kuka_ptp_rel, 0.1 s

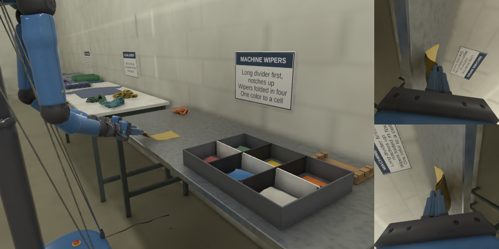R joints -47 -7 74 -91 -39 17, 476 2 71, 95 10 -29, -30 0 -96, 3. L joints -21 -17 83 -129 -12 45, 476 104 71, 94 -19 -29, 30 0 95, 2. Torso joints 815. Base. Camera -17 -1302 512, 49 82 -29, 85 -53 -5

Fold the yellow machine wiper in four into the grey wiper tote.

R: PTP_REL {A1 0.35, A2 -0.33, A3 1.77, A4 2.83, A5 0.31, A6 -3.19}
R: GRIP(0.0)
L: PTP_REL {A1 0.27, A2 -0.26, A3 1.45, A4 7.84, A5 1.02, A6 -8.01}
L: GRIP(0.1)
